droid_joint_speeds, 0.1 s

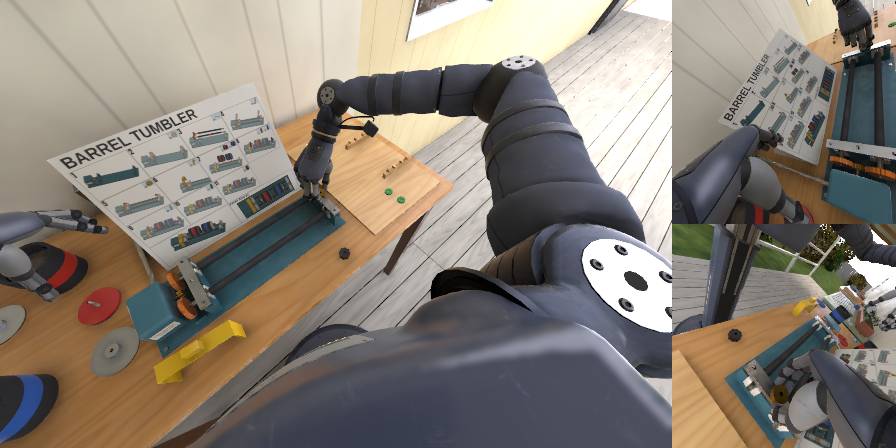R joints 91 43 -105 89 129 -72 -89, 478 -156 924, 0 -1 -100, -56 83 -1, 23, tips 15 26 124, 24 64 126, 7 63 126, -10 40 66, -22 40 59. L joints 64 87 -55 129 88 -62 13, 429 301 1041, 0 0 -100, -87 50 0, 96, tips 15 12 123, 21 -106 124, 4 -106 125, -13 -107 122, -28 -104 102. Torso joints 692. Base. Camera 112 -30 1389, 47 -22 -85, -43 -90 0

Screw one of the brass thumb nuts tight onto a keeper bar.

[0.29, 0.56, -0.39, 0.84, -0.58, 1.46, 2.03, 0.94, 0.003, 0.057, -0.023, -0.004, -0.027, -0.007, -0.001, -0.032, -0.015, 0.000, -0.005, -0.010, 0.001, 0.000, -0.011, 0.01, -0.01, 0.01, 0.01, -0.01, -0.02, 0.02, 0.00, 0.000, 0.000, 0.000, 0.000, 0.000, 0.000, 0.000, 0.000, 0.000, 0.000, 0.000, 0.000, 0.000, 0.000, 0.000, -0.001, 0.000, 0.000, 0.00]
